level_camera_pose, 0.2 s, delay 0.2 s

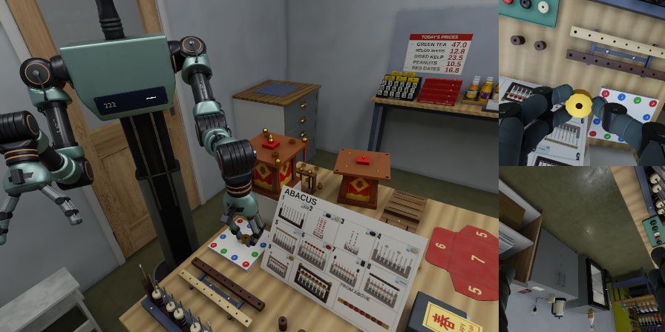R -506 398 455, 19 83 -53, 94 0 34, 126, tips 0 -75 146, 12 74 147, -12 74 147. L -54 519 511, 0 100 -1, -88 0 47, 15, tips 0 16 145, 12 -16 146, -12 -16 146. Base. Camera 795, -4 52 86, 100 8 0
R373599364519583447594500534126t500500500i500500500m500500500 L486630378500600499412500547015t500500500i500500500m500500500 B500500500

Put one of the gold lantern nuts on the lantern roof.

R374599364519583447594500534126 L490615372500600500412500547000t500491496i500508497m500507497
